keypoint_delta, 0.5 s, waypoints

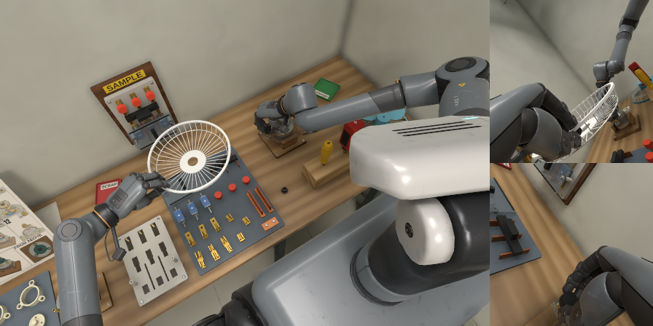R 3 828 600, 1 100 0, -83 0 56, 15, tips 16 29 123, 25 61 124, 6 61 124, -14 43 56. L -278 698 339, 43 73 53, -47 69 -56, 0, tips 17 -42 123, 24 -54 124, 6 -51 124, -14 -43 57. Base. Camera 928, -8 87 50, 100 9 0

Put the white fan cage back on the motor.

R500490500505500496495500504t499496500i500504500m500504500r500500500 L499499500498505496502499501t509454468i497532478m501527479r500500500 B500500499
